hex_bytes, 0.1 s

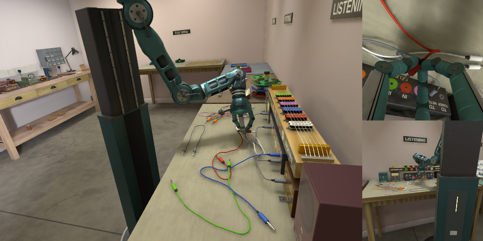R 252 436 885, 18 98 2, 31 -8 95, 6, tips 0 -17 153, 6 3 149, -8 5 150. Base. Camera 505, -4 38 92, 100 10 0

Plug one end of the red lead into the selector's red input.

797813856808830779FFF800800800800800800800800800800800800
